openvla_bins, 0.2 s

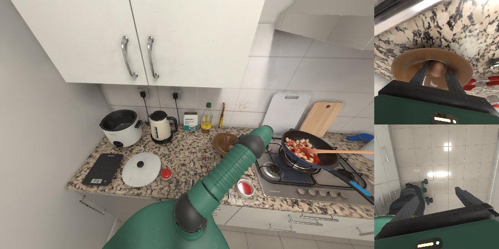R 351 674 -90, 0 74 67, 9 67 -74, 110. L 327 165 901, -45 48 75, -59 47 -65, 54. Base. Head 85 42. Camera 767, 0 -74 -67

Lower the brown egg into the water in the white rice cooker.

128 128 128 128 128 128 255 126 130 131 128 128 128 126 128 128 128 128 128
